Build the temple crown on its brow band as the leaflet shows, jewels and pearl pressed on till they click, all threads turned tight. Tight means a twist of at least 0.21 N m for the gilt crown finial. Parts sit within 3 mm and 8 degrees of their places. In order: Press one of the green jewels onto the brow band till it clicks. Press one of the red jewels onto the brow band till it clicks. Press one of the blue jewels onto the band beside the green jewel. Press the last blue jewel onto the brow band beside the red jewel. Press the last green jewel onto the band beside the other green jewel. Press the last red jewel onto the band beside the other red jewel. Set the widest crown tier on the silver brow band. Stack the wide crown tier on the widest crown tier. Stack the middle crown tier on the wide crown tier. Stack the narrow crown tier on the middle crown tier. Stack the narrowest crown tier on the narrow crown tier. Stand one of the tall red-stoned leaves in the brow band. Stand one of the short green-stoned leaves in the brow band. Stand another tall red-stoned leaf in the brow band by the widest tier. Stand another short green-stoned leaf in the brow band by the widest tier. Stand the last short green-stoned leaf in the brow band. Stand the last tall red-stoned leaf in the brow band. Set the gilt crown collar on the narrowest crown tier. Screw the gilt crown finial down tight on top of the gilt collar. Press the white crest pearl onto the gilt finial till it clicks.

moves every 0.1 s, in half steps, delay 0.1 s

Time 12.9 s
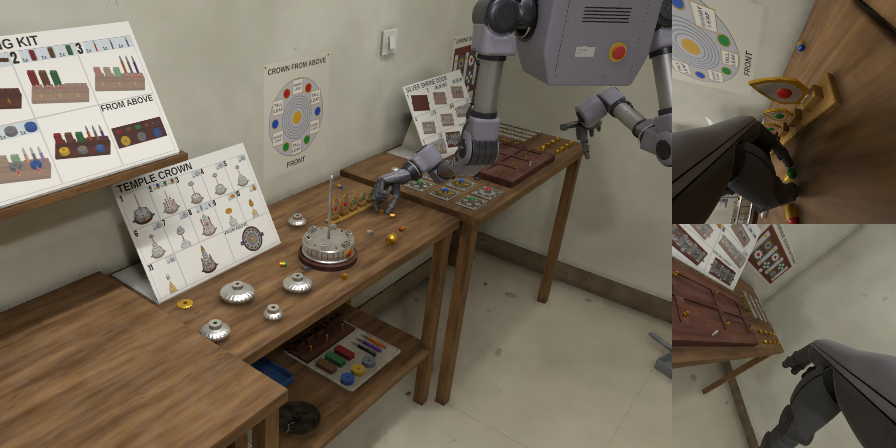C527 R715671762535592519513475596096t515488623i526605624m505606625r484606622l460602603e732632654 L546714710481579442598514486010t514472625i522438626m505457574r489460566l473462559e603644665

L501504498t500495500i499508499
Lt501499500i500504499
Lt501496499i499506497r500500499
Lt502491497i499511496m500500497r500500497l500500498
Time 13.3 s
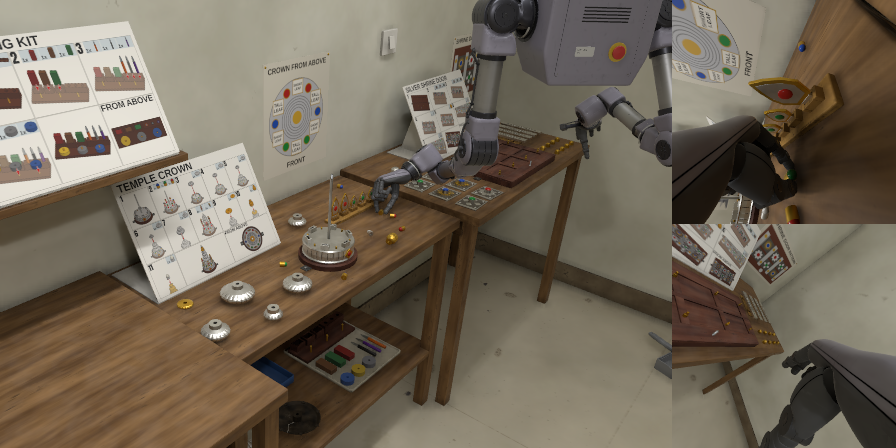C527 R715671762535592519513475596096t515488623i526605624m505606625r484606622l460602603e732632654 L545714710480579442598514486003t514468625i521442626m505457574r489460566l473462559e603644665

L503500497500502497500t502488496i499514494
L503486497498508493500m500500497r500500497l500500497
L499470494496516486500i499512495m500500497r500500497
L495468488492528475500t502493498i499507498m500500497r500500497l500500498
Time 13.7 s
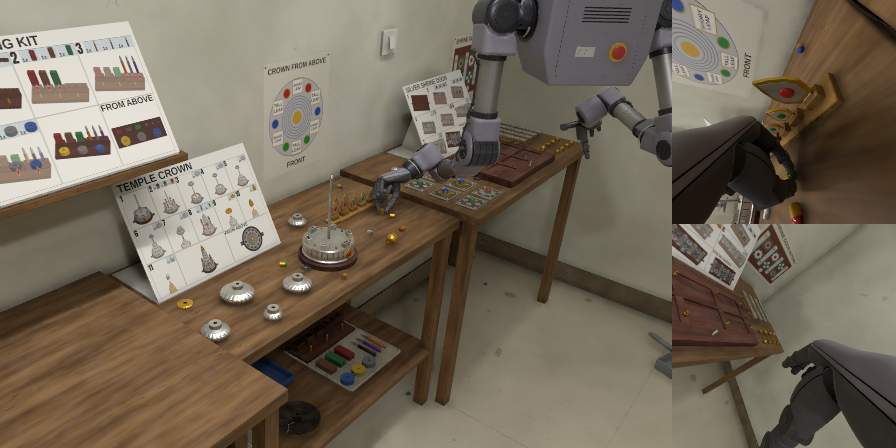C527 R715671762535592519513475596096t515488623i526605624m505606625r484606622l460602603e732632654 L546712710481579442598511482002t514467624i521444625m505456571r489460563l473462557e603644663

L491474482488538464500i499506498m500500497r500500497l500500498
L491480477486544460500t502492498i499508497m500500497r500500497l500500498
L487480471487546459500t502491498i499510497m500500497l500500498
L485484462487546459500t502490497i499511496m500500497r500499498l500499498
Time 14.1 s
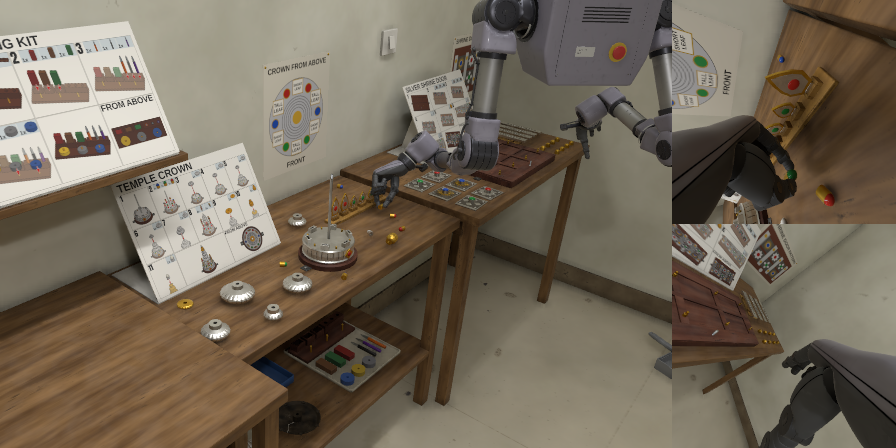C527 R715671762535592519513475596096t515488623i526605624m505606625r484606622l460602603e732632654 L544707706484578440588484456002t514467624i521444626m505456567r489460559l473462555e600642652

L483484458486544460500t502488497i499512496m500500497r500499498l500499498
L481484454486544457500t503487496i499513494m500499498l500499498
L479486449486544457500r500499499
L476486441486546457500i499513495m500499499l500499499
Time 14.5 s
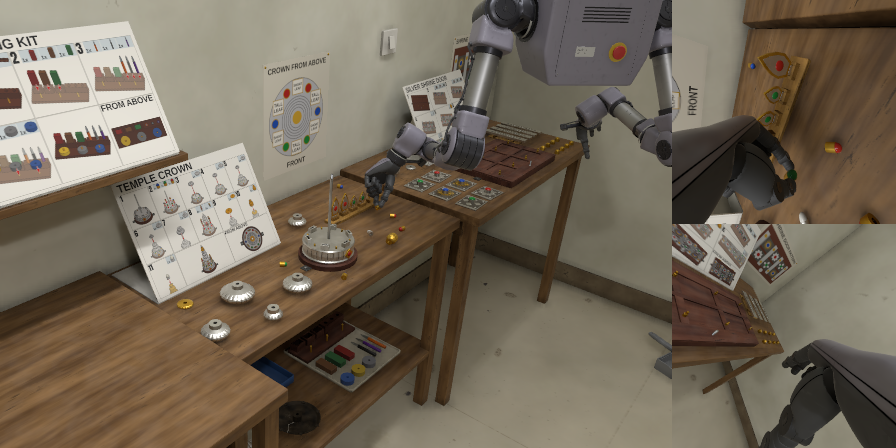C527 R715671762535592519513475596096t515488623i526605624m505606625r484606622l460602603e732632654 L541704696487576437561456434001t514467624i521444626m505456563r488459557l473461552e586635638

L475486438486544460500r500499499
L475486436486544460500
L475486433486544457500
L475486433486542457500
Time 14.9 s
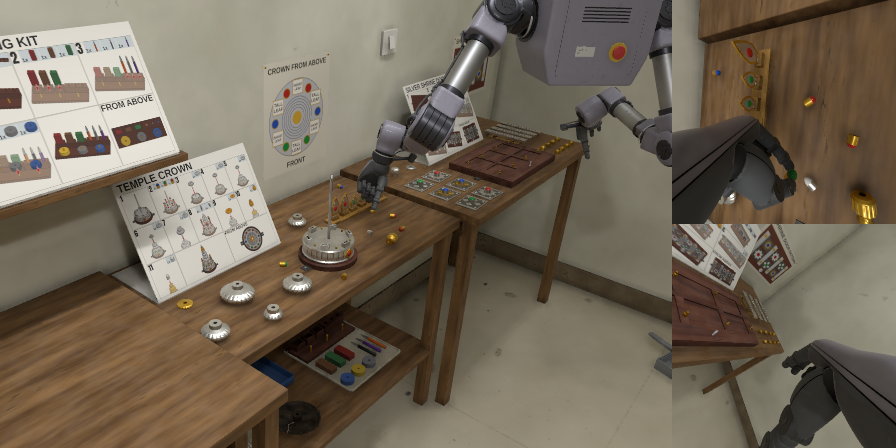C527 R715671762535592519513476596096t515488623i526605624m505606625r484606622l460602603e732632654 L536701683487573433520436426002t514466624i521444626m505455563r488458556l472461551e563618626

L473486432485542459500
L472484430485544459500
L472484430485542459500
L472486433485542459500
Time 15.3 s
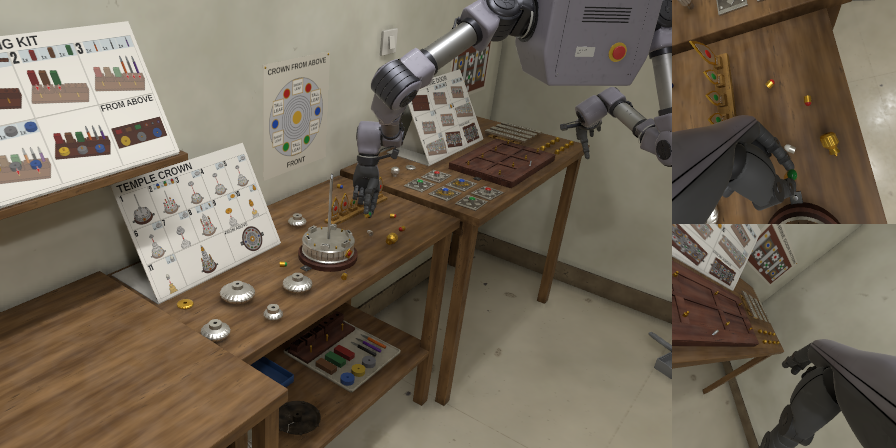C527 R715671762535592519513475596096t515488623i526605624m505606625r484606622l460602603e732632654 L531697669486569429476428434002t514466624i521444626m505455563r488458556l472461551e539594627

L472488436485542459500
L474488437485544459500
L476490441485544459500
L478490445483544460500
